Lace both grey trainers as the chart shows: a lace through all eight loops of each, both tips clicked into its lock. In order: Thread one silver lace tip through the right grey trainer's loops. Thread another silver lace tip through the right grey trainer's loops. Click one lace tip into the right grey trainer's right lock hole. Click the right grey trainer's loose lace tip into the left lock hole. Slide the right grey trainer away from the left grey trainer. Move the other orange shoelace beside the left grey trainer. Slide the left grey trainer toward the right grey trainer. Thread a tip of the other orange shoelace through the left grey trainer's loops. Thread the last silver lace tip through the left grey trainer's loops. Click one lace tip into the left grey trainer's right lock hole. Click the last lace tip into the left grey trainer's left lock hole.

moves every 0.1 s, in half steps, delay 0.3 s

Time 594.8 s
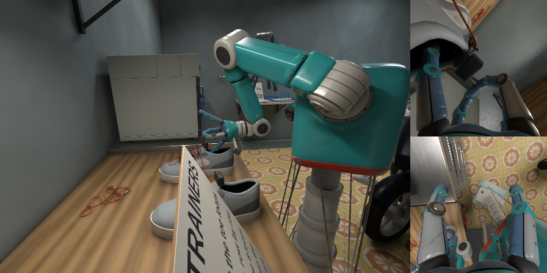C517 R568519501500600500569500428126t500427623i573500623m500572623r428500623e611478557 L497552424402510484516501401000t500504613i584500617m500496614r414500617e522481418

L498502498t500494495i503500498r495500496
L498494498
hold
L498498500i501500499
Lt500496496i502500498m500507494r497500497
Lt500502497i504500497m500500496
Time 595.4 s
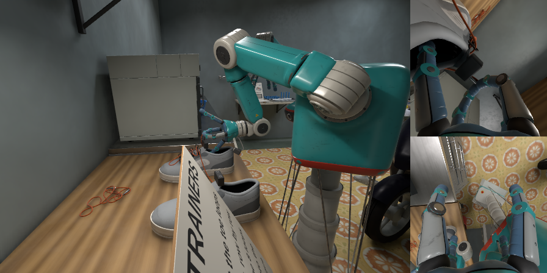C517 R568519501500600500569500428126t500427623i573500623m500572623r428500623e611478557 L497552424402511484516500401000t500504613i589500614m500495614r410500614e522480417

Lt500507499i506500495m500494497r496500497
Lt500507499i505500496m500492498
Lt500507500m500492500r497500498
Lt500503500r497500497
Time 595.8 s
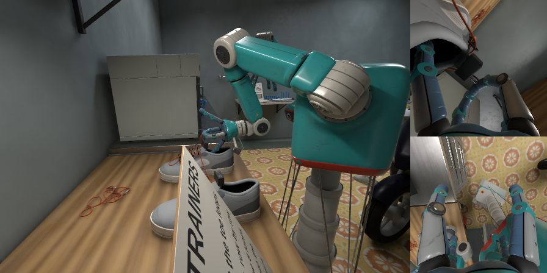C517 R568519501500600500569500428126t500427623i573500623m500572623r428500623e611478557 L497552424402511484516500401000t500506612i592500612m500494612r410500614e522481417

Lm500498500r497500497
hold
L504496499
L510494500
